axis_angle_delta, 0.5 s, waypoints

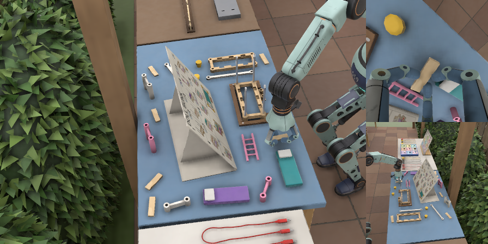R 540 280 29, 1 0 -100, 7 100 0, 21, tips 0 -22 132, 14 10 131, -14 10 131. Base. Camera 1020 1176 1164, -12 -69 -71, -96 26 -10

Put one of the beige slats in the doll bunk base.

position: 2.4 -2.7 8.0; rotation: 0.00 0.02 -1.00 31.5; gripper: 0.7; thumb: 0.0 0.6 -0.3; index: -0.1 -0.6 -0.3; middle: 0.1 -0.5 -0.2
